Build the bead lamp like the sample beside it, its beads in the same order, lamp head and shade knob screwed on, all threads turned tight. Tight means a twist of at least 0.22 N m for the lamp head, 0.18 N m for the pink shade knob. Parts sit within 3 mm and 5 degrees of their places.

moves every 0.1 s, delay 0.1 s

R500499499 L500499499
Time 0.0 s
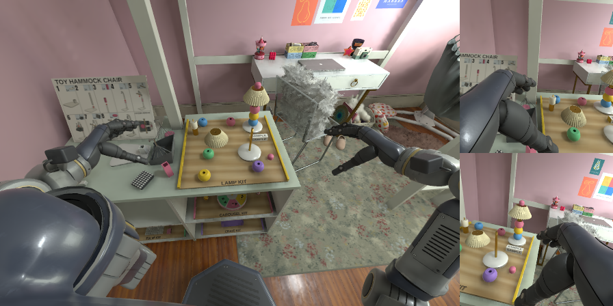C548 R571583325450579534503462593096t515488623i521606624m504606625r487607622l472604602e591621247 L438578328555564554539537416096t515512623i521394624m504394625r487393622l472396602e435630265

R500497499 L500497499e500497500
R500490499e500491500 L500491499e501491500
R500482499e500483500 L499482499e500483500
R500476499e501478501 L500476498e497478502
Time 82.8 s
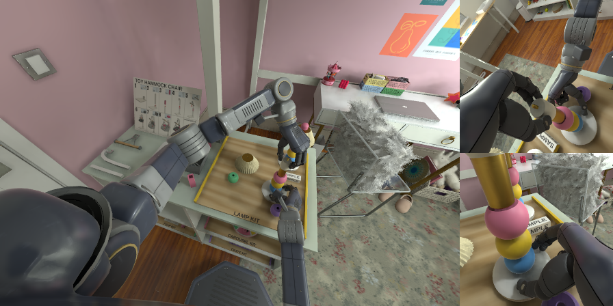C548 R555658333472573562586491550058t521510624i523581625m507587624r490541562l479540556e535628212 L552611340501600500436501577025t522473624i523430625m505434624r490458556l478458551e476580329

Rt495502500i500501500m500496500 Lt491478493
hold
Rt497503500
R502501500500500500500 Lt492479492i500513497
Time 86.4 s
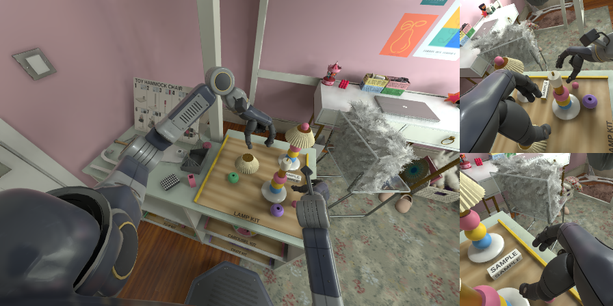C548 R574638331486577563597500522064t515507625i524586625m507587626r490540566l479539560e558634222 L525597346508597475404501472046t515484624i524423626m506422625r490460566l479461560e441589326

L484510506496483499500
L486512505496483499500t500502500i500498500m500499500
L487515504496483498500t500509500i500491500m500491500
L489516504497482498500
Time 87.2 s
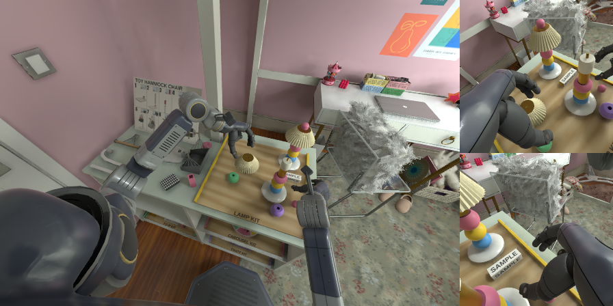C548 R574638331486577563597500522064t515507625i524586625m507587626r490540566l479539560e559634222 L513608349529592475433501426063t515492624i524414626m506414625r490460566l479461560e428604311

L494520502497483497500e491522469
L495520502498482497500e495523468
L496520502498482497500
L496520501498483497500
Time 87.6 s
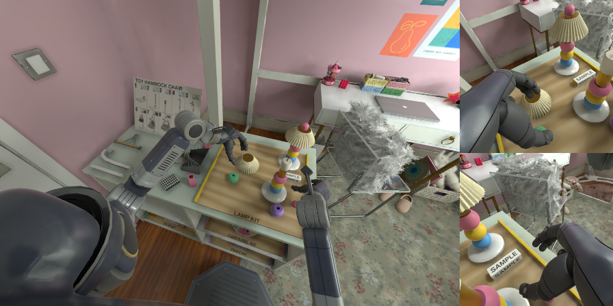C548 R574638331486577563597500522064t515507625i524586625m507587626r490540566l479539560e558634222 L510615350538590480452501412063t515492624i524414626m506414625r490460566l479461560e427613301

L496521501499483497500
L496521501499483497500
L497520501499482497500
L497521501499482497500
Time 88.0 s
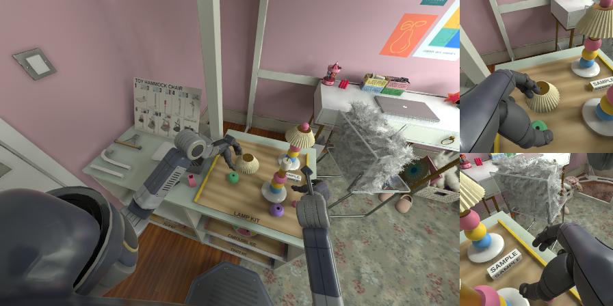C548 R574638331486577563597500522064t515507625i524586625m507587626r490540566l479539560e558634222 L508624350548587490478501403063t515492624i524414626m506414625r490460566l479461560e431623287

L497521501499483497500e521520454
L497521501500483496500e527518452
L498519502500483497500e536516450
L499517503501484497500e549512450
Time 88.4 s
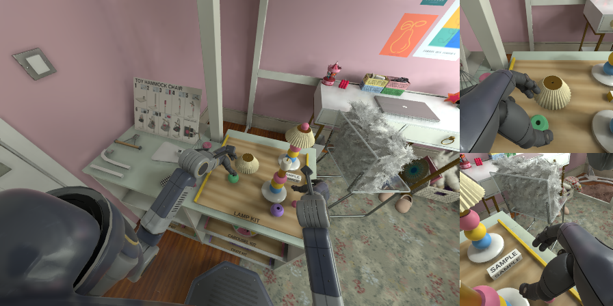C548 R574638331486577563597500522064t515507625i524586625m507587626r490540566l479539560e559634222 L506633351555584505508500400063t515492624i524414626m506414625r490460566l479461560e440631271

L499517503501484497500e565506444
L498518502500483497500e579495442
L498521500500483497500e574485448
L497521501501483497500e557481458
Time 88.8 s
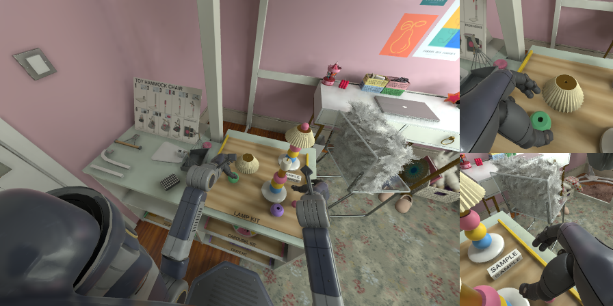C548 R574638331486577563597500522064t515507625i524586625m507587626r490540566l479539560e559634222 L504641351556580520533500406063t515492624i524414626m506414625r490460566l479461560e465633250

L498520500501484498500e539482468
L499516500500487498500e526485478
L501511500500492499500
L502505501
